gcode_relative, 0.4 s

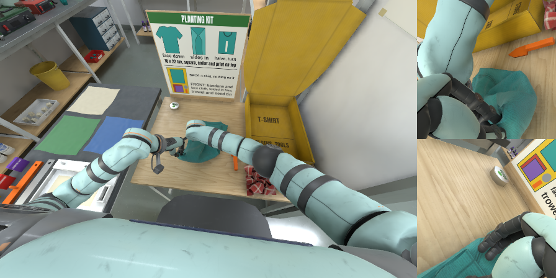R 485 148 820, 0 0 -100, 92 40 0, 30, tips 13 18 104, 18 61 105, 4 61 105. L 324 157 942, 1 0 -100, -78 63 -1, 0, tips 14 -29 105, 19 -42 105, 4 -41 106. Base. Head 7 55. Camera 85 10 1453, 53 6 -85, 12 -99 0

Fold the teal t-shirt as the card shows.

T1 G91 G1 X0.3 Y0.1 Z-9.3 A-0.2 B-0.4 C-1.2 S29.9
T2 G91 G1 X0.0 Y0.0 Z0.0 A0.0 B0.0 C0.0 S0.0
